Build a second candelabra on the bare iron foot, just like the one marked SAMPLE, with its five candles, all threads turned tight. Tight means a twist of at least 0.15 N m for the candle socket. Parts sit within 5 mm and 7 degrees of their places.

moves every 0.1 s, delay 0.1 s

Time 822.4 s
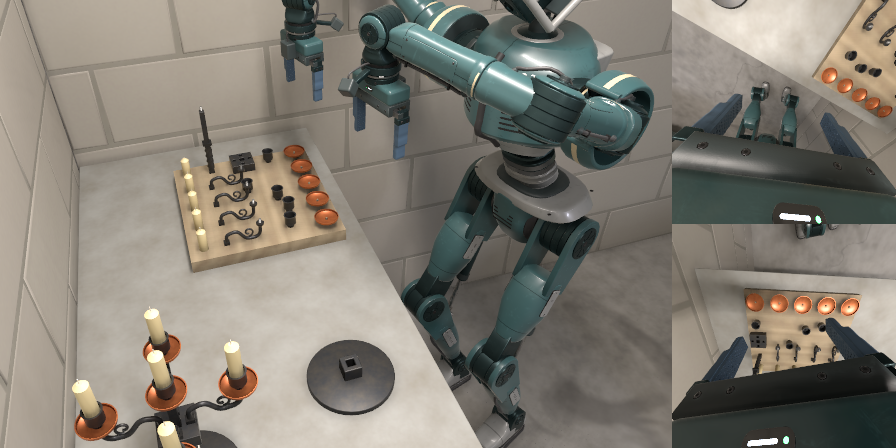C539 R477665576500600500555500416110e515605640 L516653495500600500444500583110e574611450

hold
R500497500 L500497500
R500491500e500491500 L500491500e500491500
R500483500e500482500 L500483500e500482500
R500477500e500478500 L500477500e500478500
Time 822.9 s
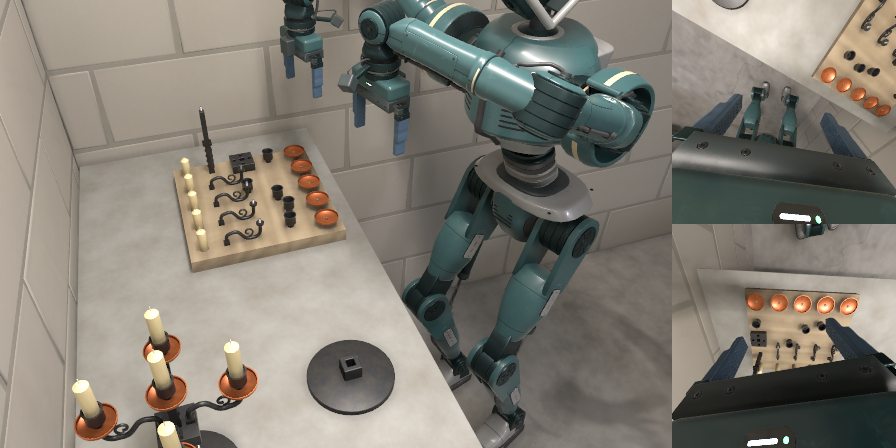C539 R477662576500600500555500416110e515603640 L516649495500600500444500583110e574609450

R500474500e501478500 L500474500e500477501
R500477500e501479500 L500477500e500478501
R500481500e500480500 L500481500e500481500
R500483500e500481500 L500483500e500482499
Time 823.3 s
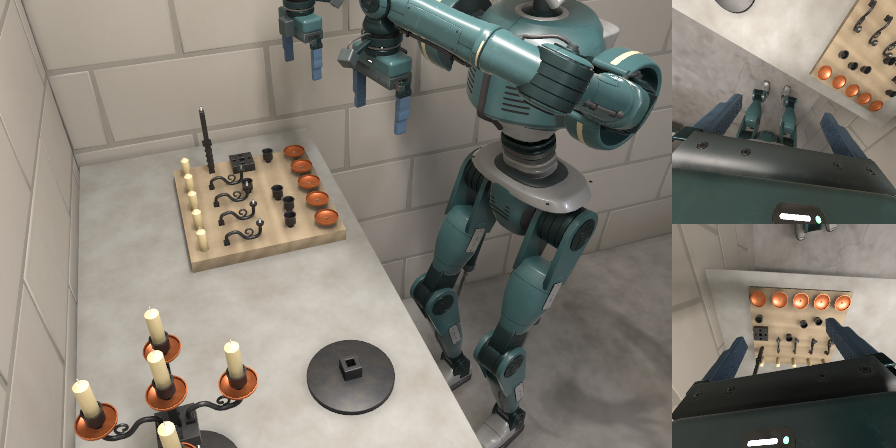C539 R477652576500600500555500416110e515593640 L516639495500600500444500583110e574599450

R500488500e499484501 L500488500e500484498
hold
hold
hold
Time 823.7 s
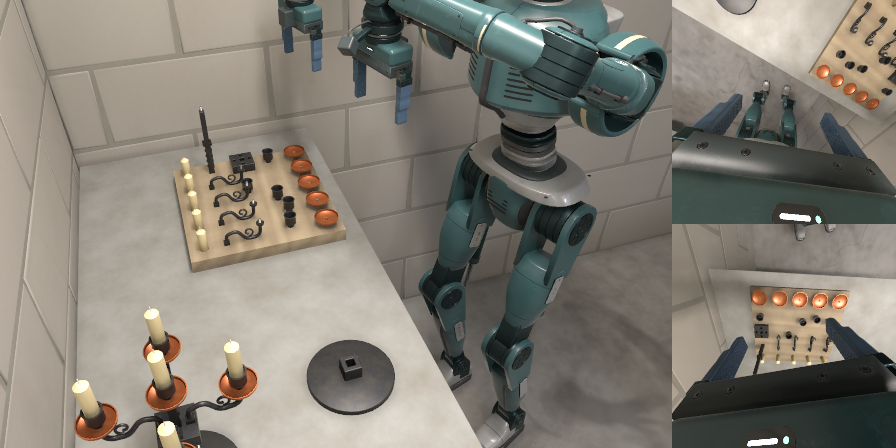C539 R477648576500600500555500417110e515587640 L516635495500600500444500583110e574593450

hold
hold
B500500501
B499500507
B498500515
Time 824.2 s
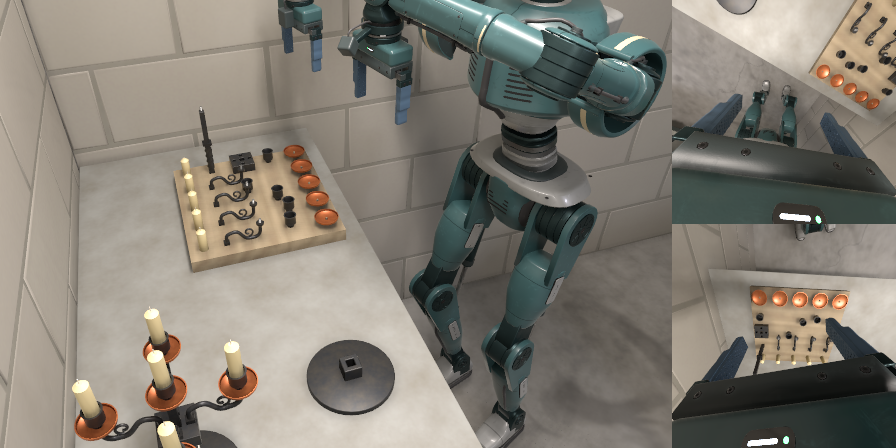C539 R477647576500600500555500417110e515587640 L516635495500600500444500583110e574593450

B498500524
B497500533
B496499542
B495499549
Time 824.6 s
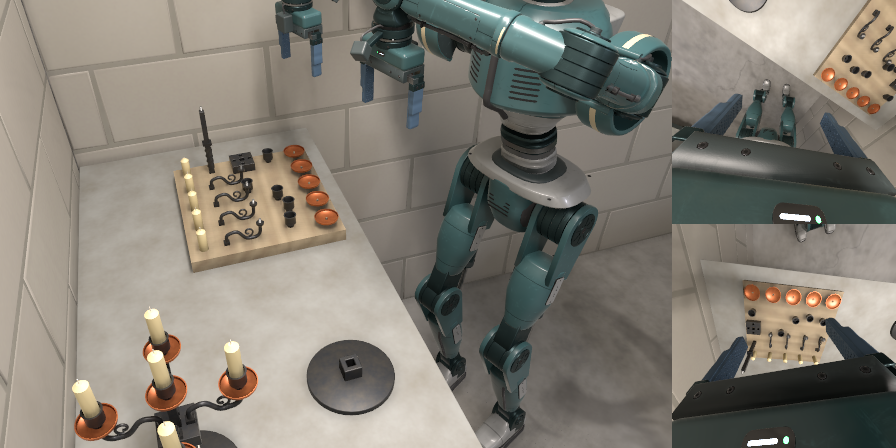C539 R476647567500600500561500421110e510587634 L521635490500600500439500579110e582593449

B495499556
B494499562
B494499567
B493499571
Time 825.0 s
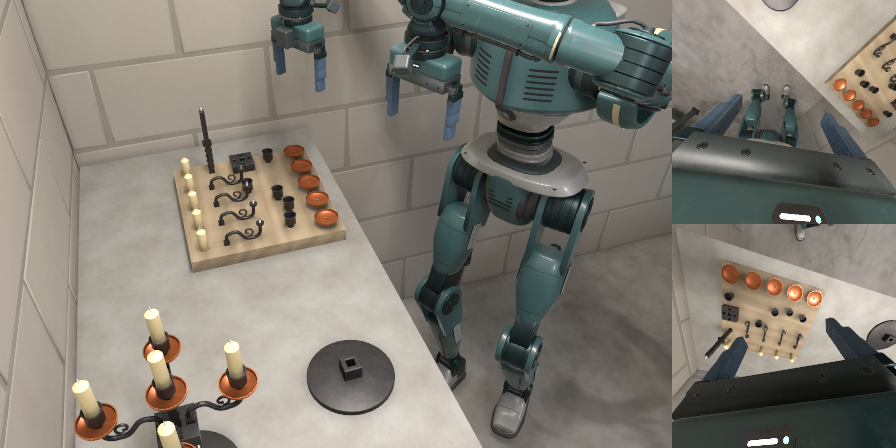C539 R477647547501600500573500432110e499587619 L534635478500600500426500567110e602593448

B493499575
B493499577
B492499578
B492499580
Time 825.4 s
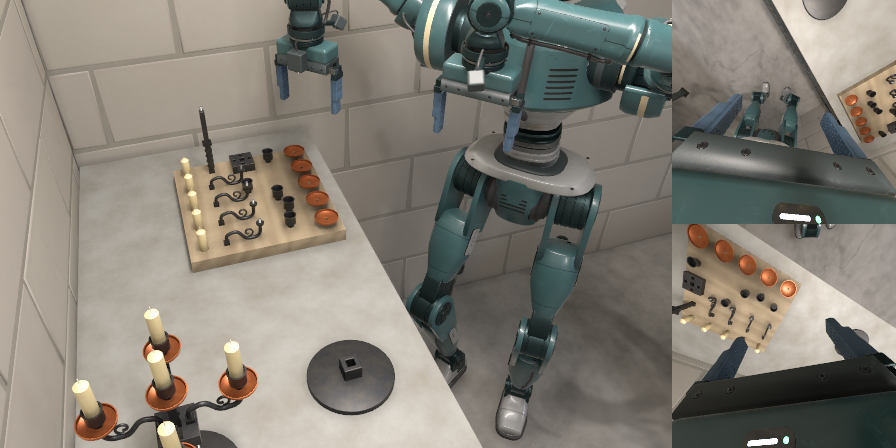C539 R484647521500600500587500451110e489587595 L555635467500600500413500549110e628593453

B492499580
B493499577
B493499574
B493498572
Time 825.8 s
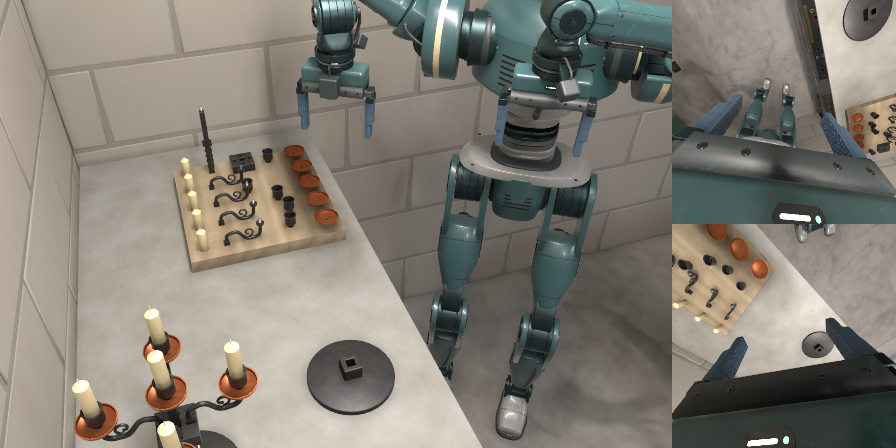C539 R498647495500600500596500473110e484587568 L580635460500600500403500526110e654593464

B493499568
B494499562
B495499555
B496499548
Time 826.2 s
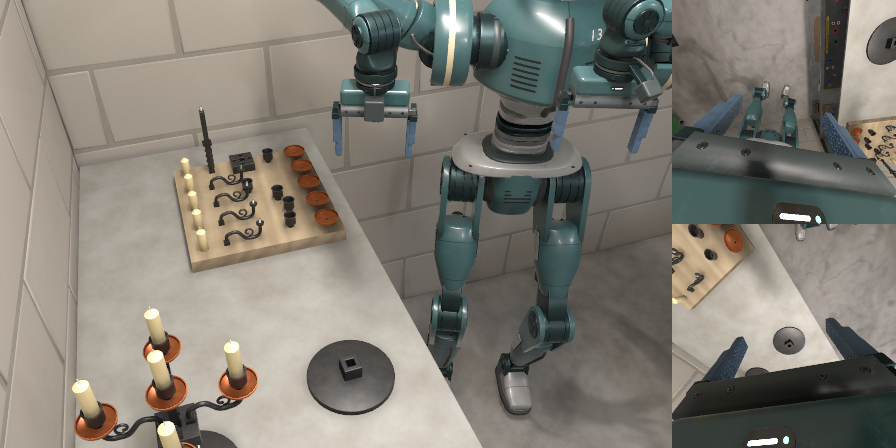C539 R514647476500600501600500494110e485587545 L602635459500600500400500505110e673593479

B496500541
B497500533
B498500524
B499500515
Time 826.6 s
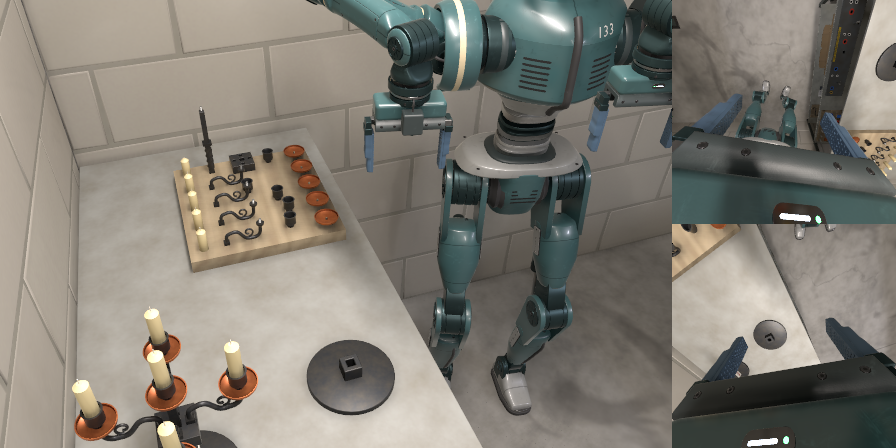C539 R526647467500600500600500507110e489587531 L615635461500600500400500492110e683593490

B499500506
hold
hold
hold
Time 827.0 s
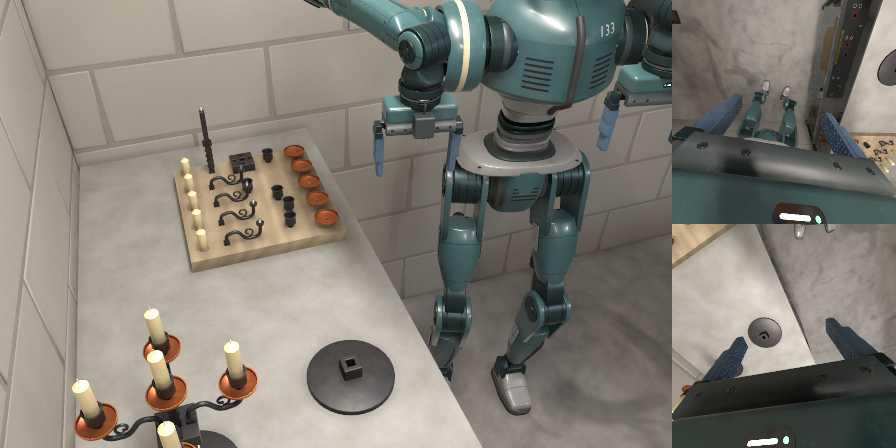C539 R529647465500600500600500510110e490587528 L618635462500600500401500489110e685593492

hold
R497492498498503496460
R494481497495507491460
R490469496491511485460
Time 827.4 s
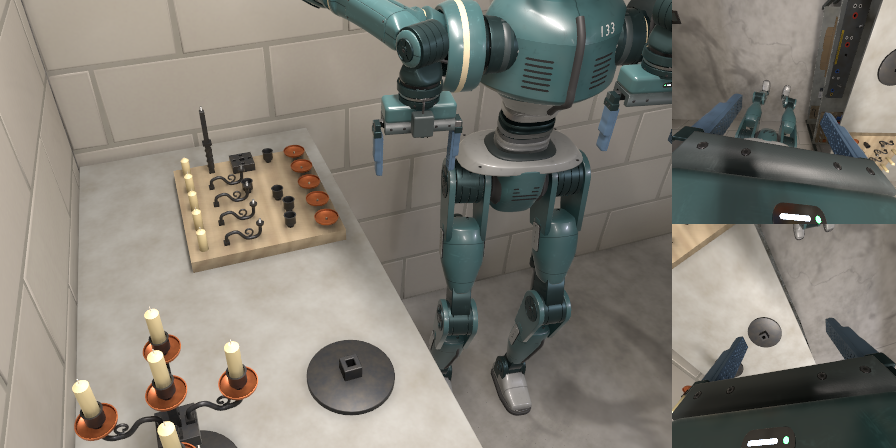C539 R528646464503600499600497508107e488588530 L618635462500600500401500489110e685593492

R486458494488514479460
R482445495487515472460
R479437498486515467460
R474434502487513465461
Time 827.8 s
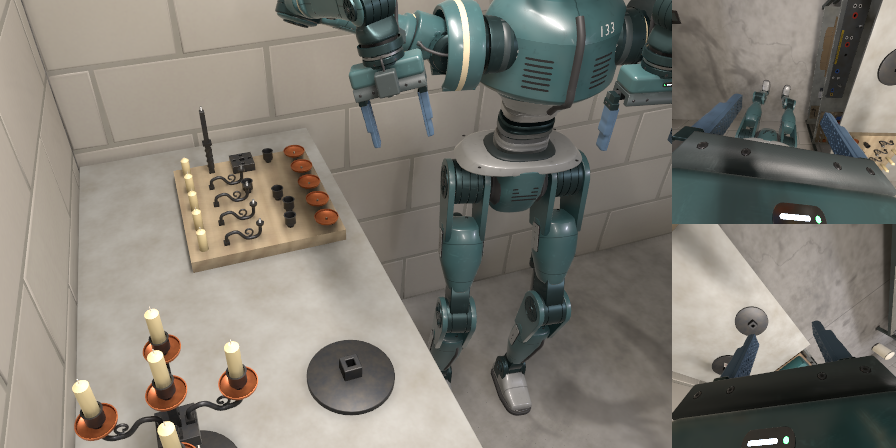C539 R522628462532592479594466492071e480603539 L618635462500600500401500489110e685593492

R470435507488511465500
R466436513489509463500
R463441518491506461500
R460448524491501459500e505532479
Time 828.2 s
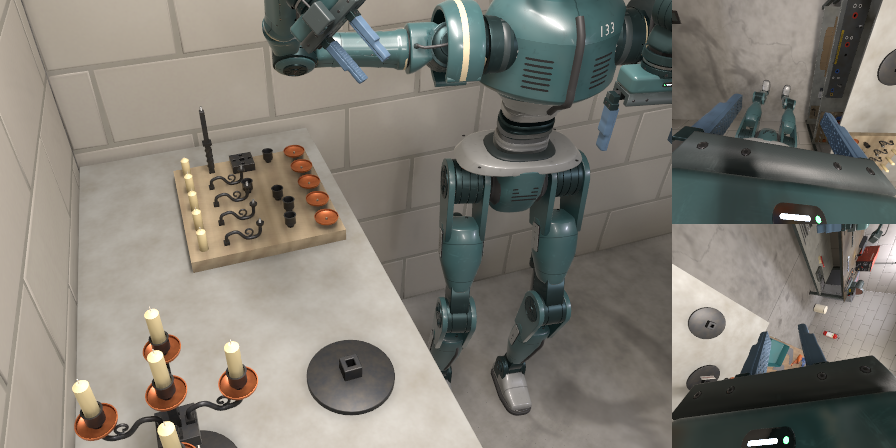C539 R510598465569557455559420489035e476626535 L618635462500600500401500489110e685593492

R458454529489496458500
R458463531487491459500
R459471533484487460500
R459478535482484462500
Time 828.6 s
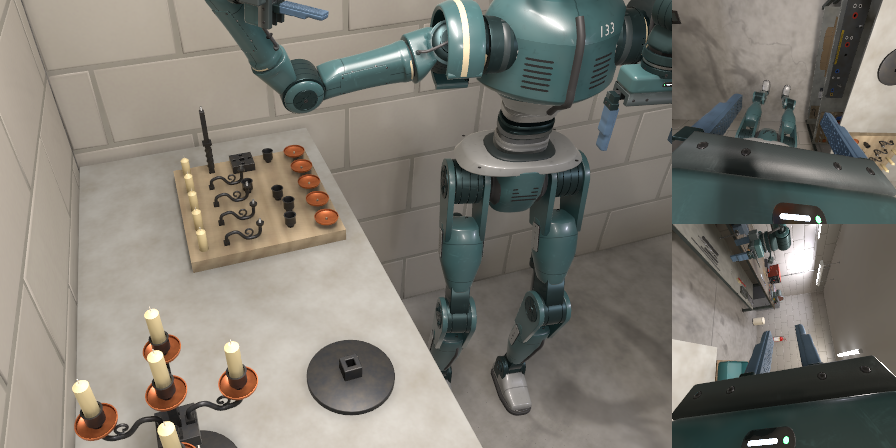C539 R492578477589498455501400505032e479640525 L618635462500600500401500489110e685593492

R458484538480482464500
R457490541478480466500
R456496543476478468500
R456502544474476471500
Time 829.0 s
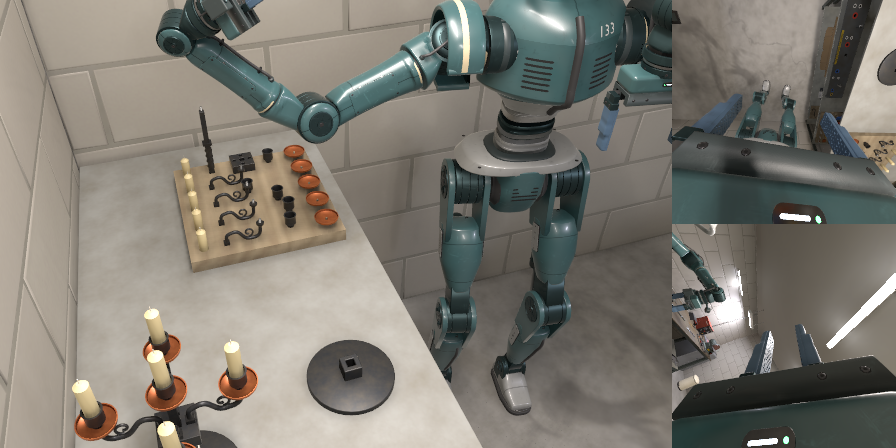C539 R473571493580441489445421525032e486650514 L618635462500600500401500489110e685593492

R456508545472475475500
R457514545470474479500
R459518546467473483500
R462522545464474488500
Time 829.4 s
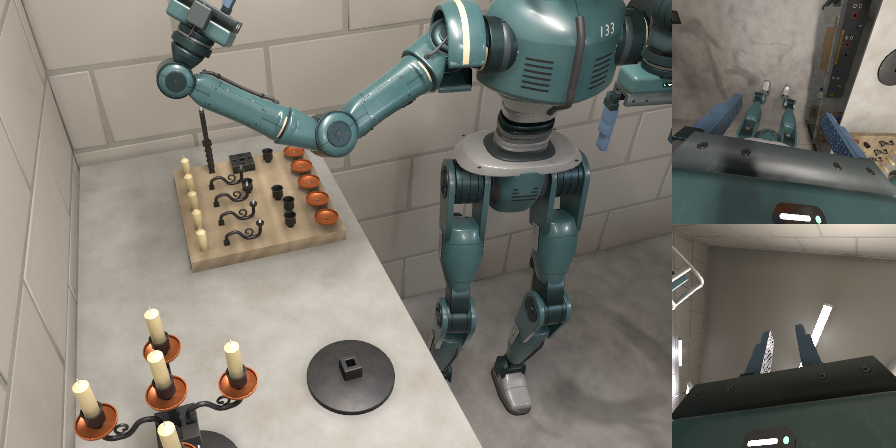C539 R454574512546422543411460522032e494651501 L618635462500600500401500489110e685593492

R464526543463476491500
R467530542461478495500
R471532540459481500500
R474534538457484503500
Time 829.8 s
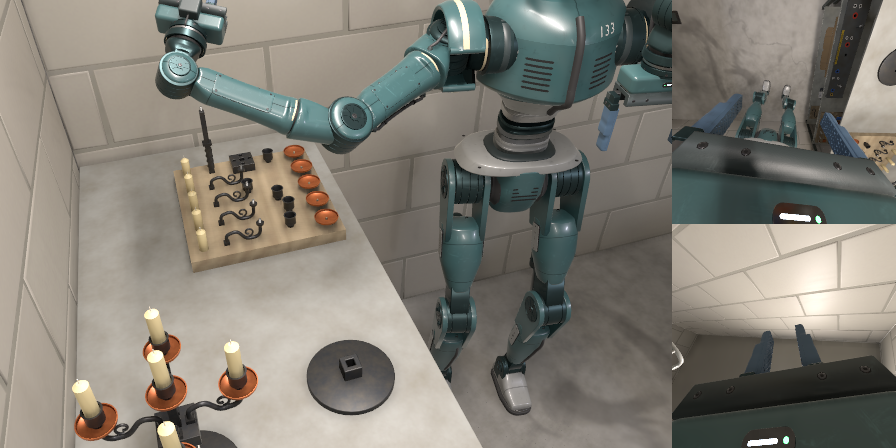C539 R439585531512457589402480503032e500638491 L618635462500600500401500489110e685593492

R477535536457488505500
R480537534457491507500
R481540533456494508500
R483543530456498510500
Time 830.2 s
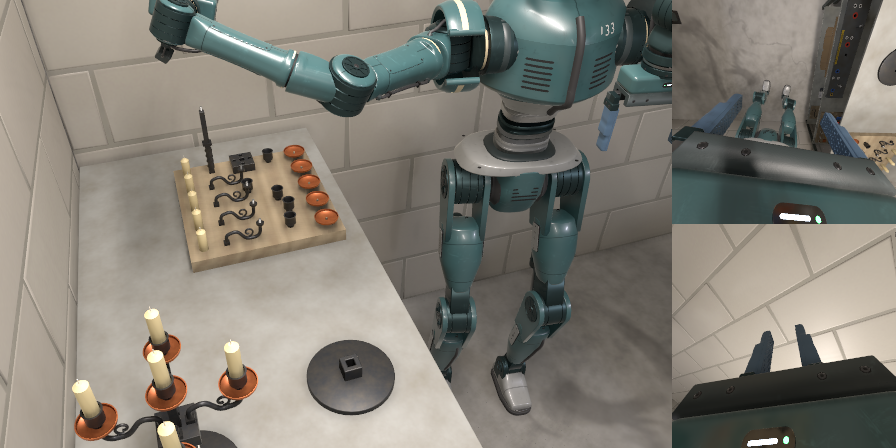C539 R428600547493521598404472500032e501618491 L618635462500600500401500489110e685593492

R485545528457502511500
R486549526457505512500
R487551524459509512500
R489555524460515513500
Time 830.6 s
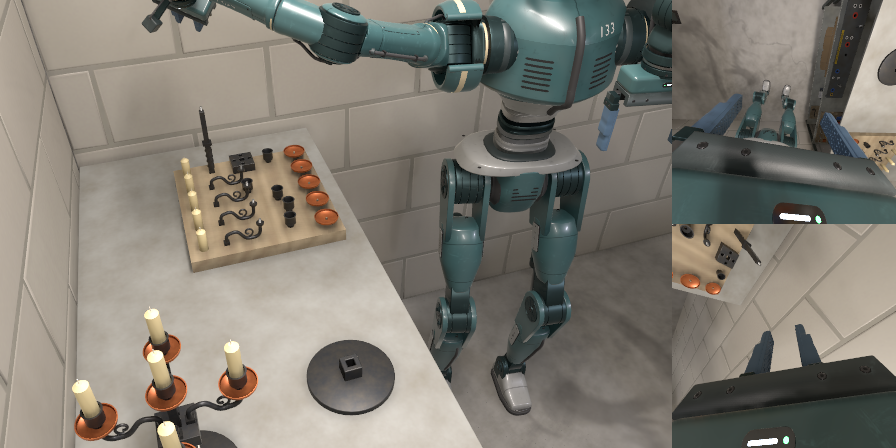C539 R421620560486575564410463524032e497599502 L618635462500600500401500489110e685593492

R491557524463519512500
R494557523468522511500
R496556521472525509500
R499550518478524506500
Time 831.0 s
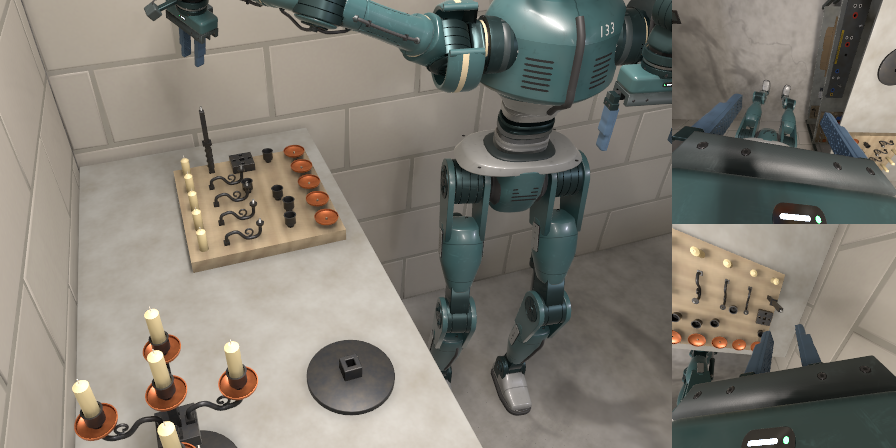C539 R417645571481596519429473566032e490593518 L618635462500600500401500489110e685593492

R502543515483521504500
R503536513487518503500e488516514
R503530510490515501500e489521507
R503522508493512500500e492516505
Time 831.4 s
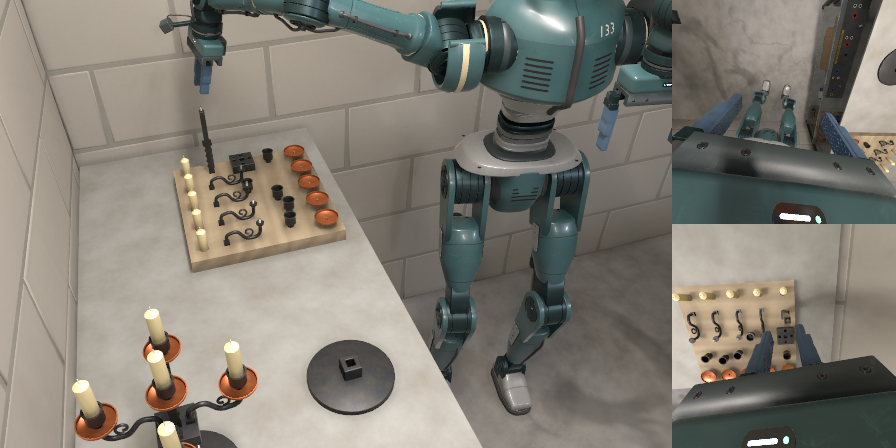C539 R417665578477597497457492590032e484598528 L618635462500600500401500489110e685593492

R502516506495509501500
R502509503
R501502501499501500500
hold
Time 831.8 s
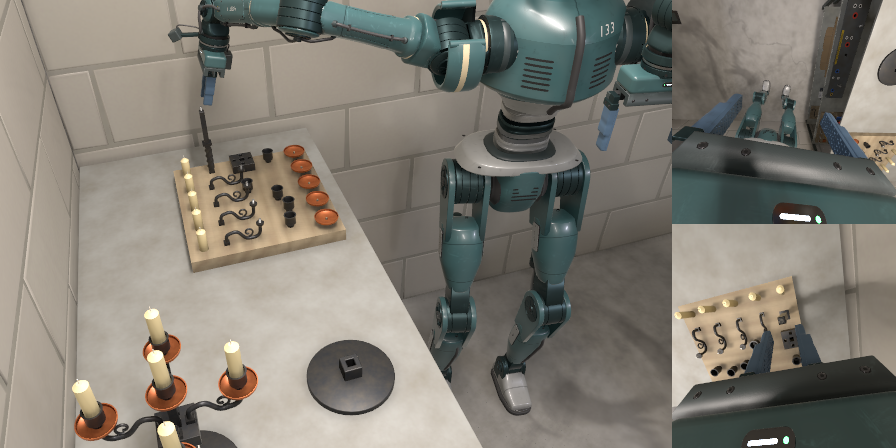C539 R418672580475597493470500595032e481603530 L618635462500600500401500489110e685593492

hold
hold
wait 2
R496507498
R493515497501499500500
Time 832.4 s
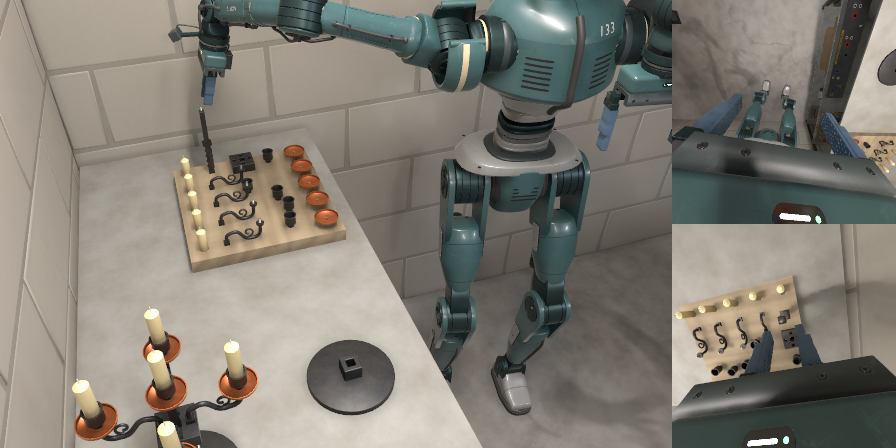C539 R418672580475597492470500595032e481603531 L618635462500600500401500489110e685593492

R493520497
R494520498
R495520498
R495520498e496512503
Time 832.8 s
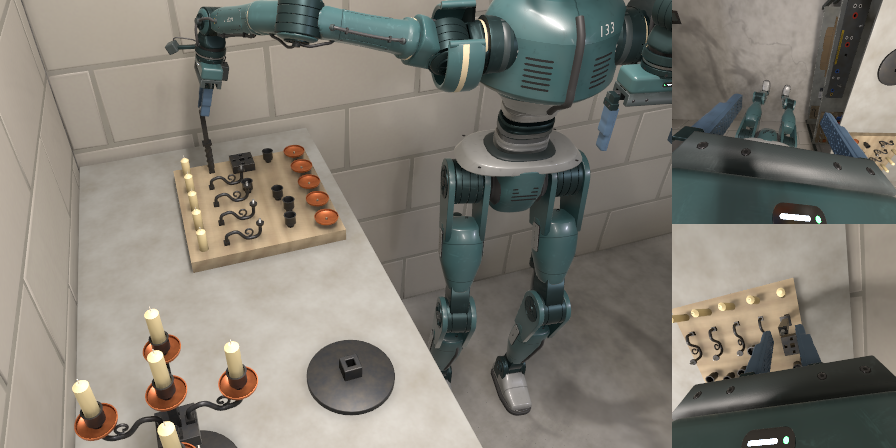C539 R415680579476597493469499595032e480607532 L618635462500600500401500489110e685593492

R495517499e496515501
R496514500e497512501
R498509500
hold
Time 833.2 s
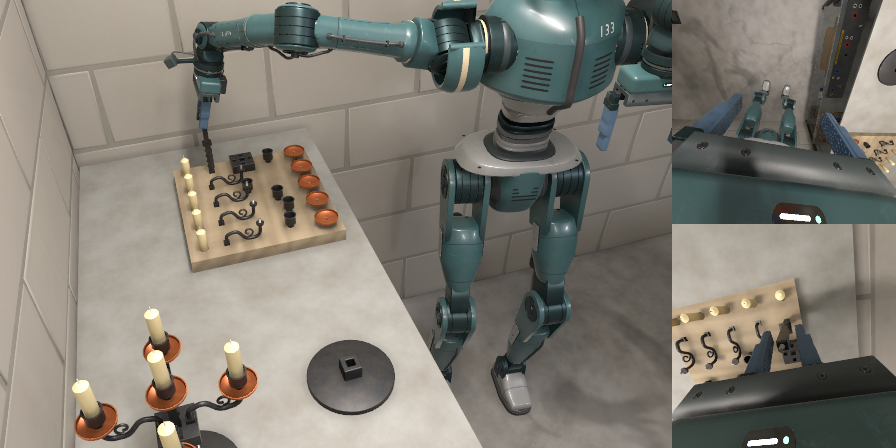C539 R413688579476597493469499595032e478612533 L618635462500600500401500489110e685593492

hold
R501500499500500500468
hold
hold
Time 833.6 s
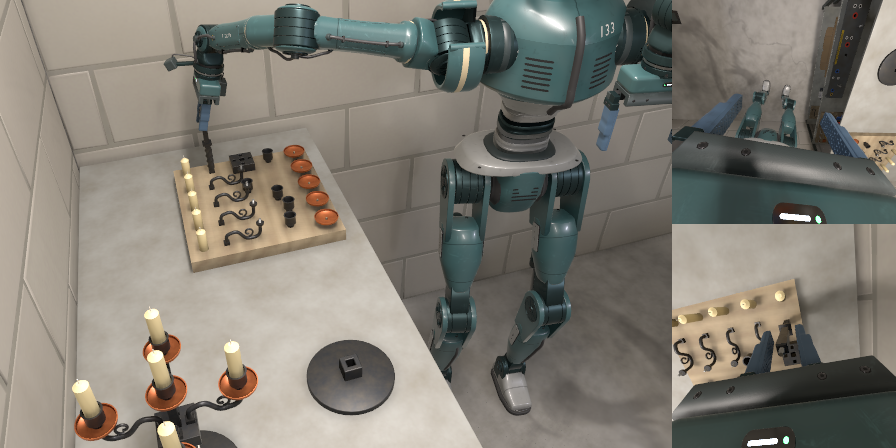C539 R413689578475597493469499595027e478612533 L618635462500600500401500489110e685593492

hold
hold
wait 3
R500498500
R500494500
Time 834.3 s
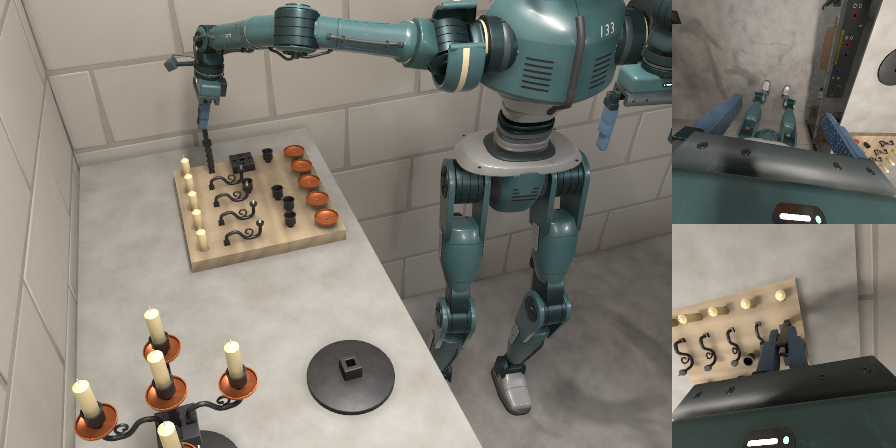C539 R413689578476597493469499595012e478612533 L618635462500600500401500489110e685593492

R500487500
R500479500
R500472500500500501500
R501466498500498501500
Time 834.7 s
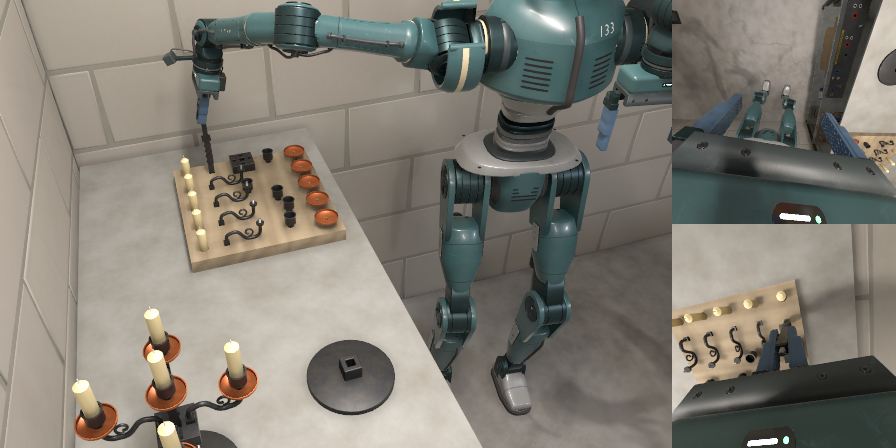C539 R413684578476597493469499595012e479611532 L618635462500600500401500489110e685593492

R504462494500495500500
R511461481500492500500
R518465466500489500500
R525478455500487500500
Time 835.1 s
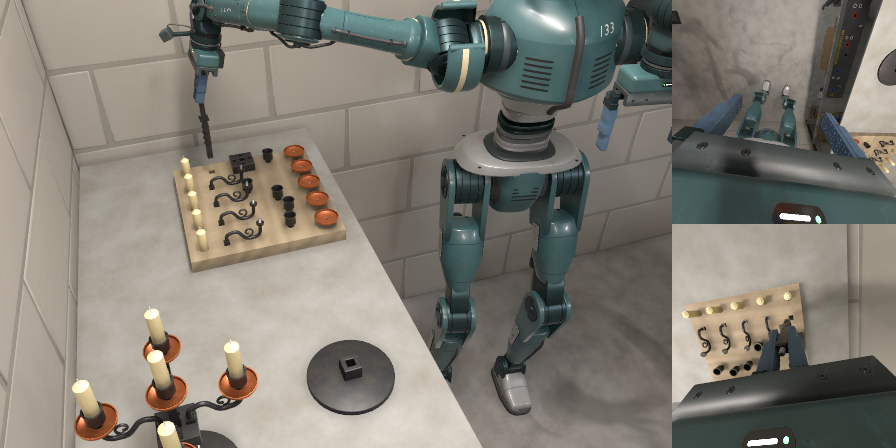C539 R415668574475596491463499593012e482603527 L618635462500600500401500489110e685593492

R528492449500486500500
R529499447500486499500
R529501447500486499500
R529501447500486500500
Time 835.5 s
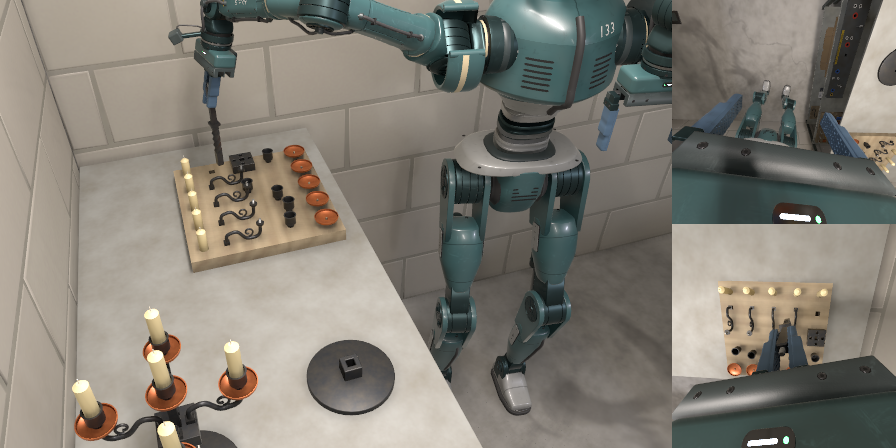C539 R427662553478597487445499583012e494592512 L618635462500600500401500489110e685593492

R530501447500486500500
R530501447499486499500
R529501447499486499500
R528500447500486500500
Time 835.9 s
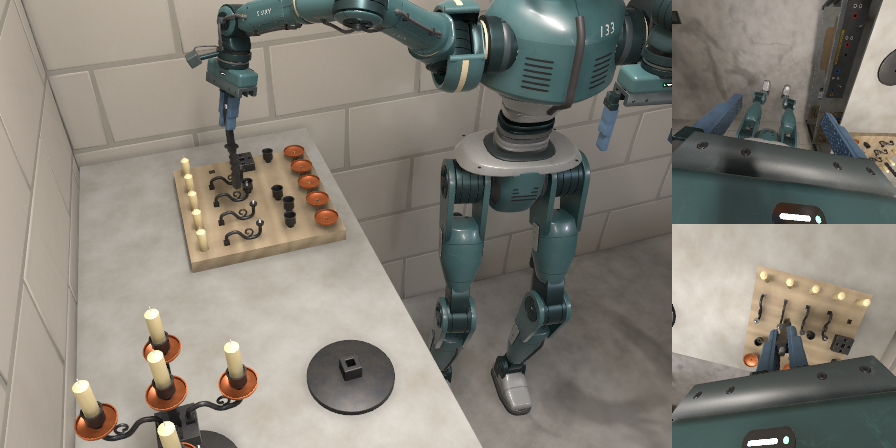C539 R440663529481597482428499570012e509586499 L618635462500600500401500489110e685593492

R529500448500487500500
R530500448500487499500
R529500448500486499500
R528500448499486500500
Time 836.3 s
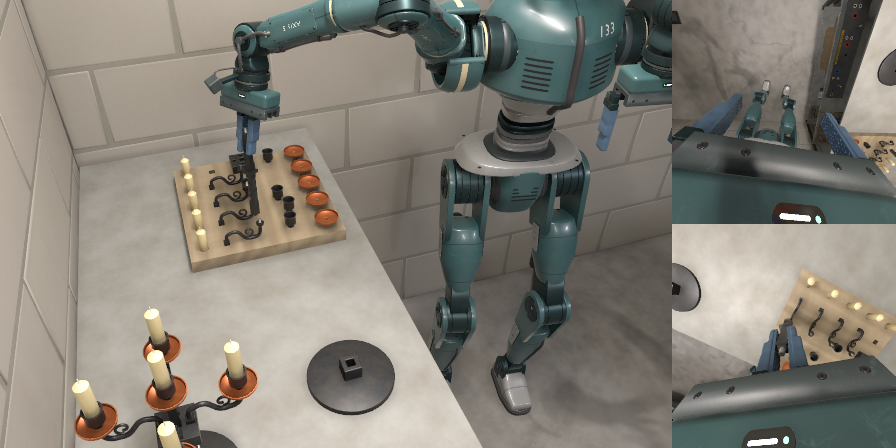C539 R453664506486597479415499553012e525584490 L618635462500600500401500489110e685593492

R529500448499487500500
R529500449500487500500
R529500448500486500500
R529501448500486500500
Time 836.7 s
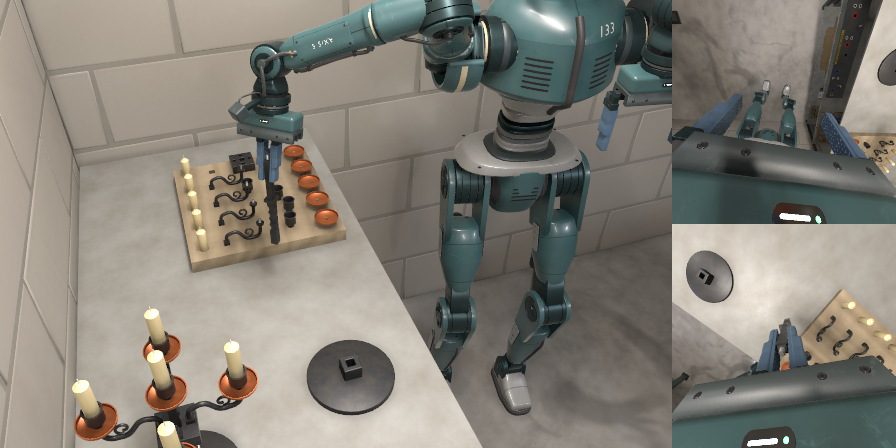C539 R465665483490597476406499534012e540585484 L618635462500600500401500489110e685593492

R529500449500487500500
R529500449499487500500
R528500449499486499500
R529500448500486499500
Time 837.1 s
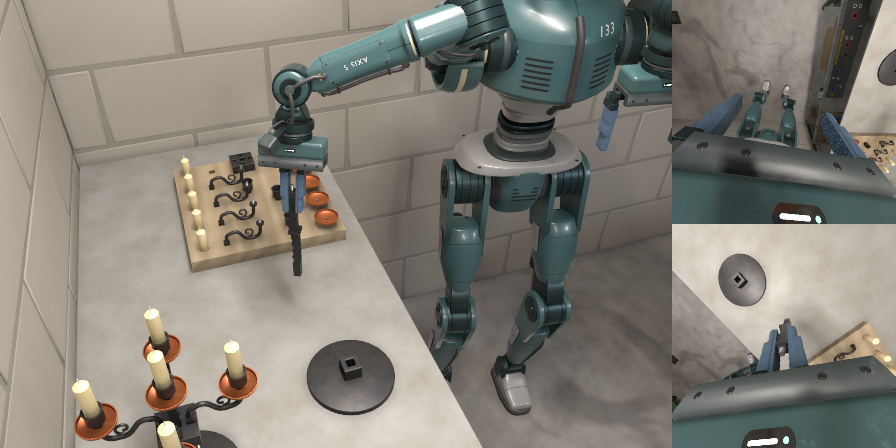C539 R478665459495597475401499514012e551588481 L618635462500600500401500489110e685593492

R528500449500487500500
R529500449499487500500
R528502450499486500500
R525509455500486500500
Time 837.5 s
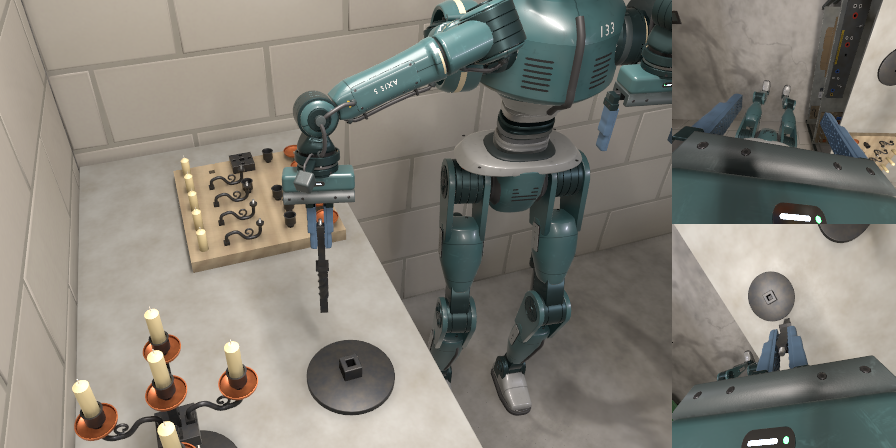C539 R491666436501597475400500493012e557593478 L618635462500600500401500489110e685593492

R521518463500486500500
R512522478499489500500
R504520492499493500500
R500511499
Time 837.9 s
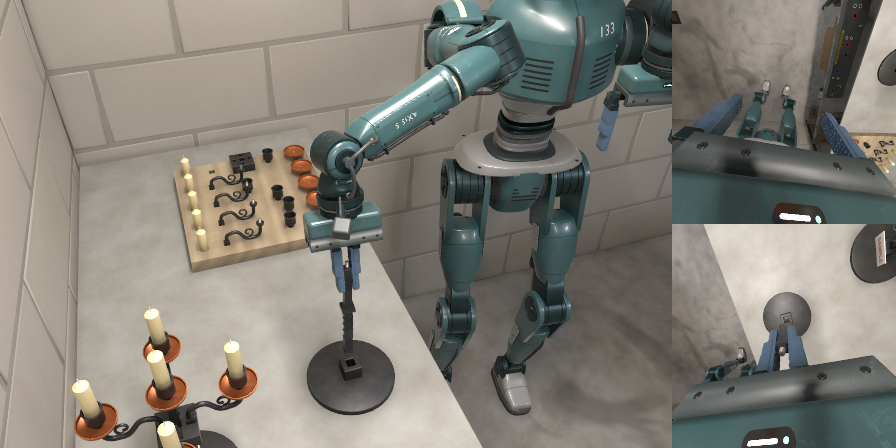C539 R501673420506597476404500473012e557601475 L618635461500600500401500489110e685593492

hold
hold
hold
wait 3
R501504503500498500500
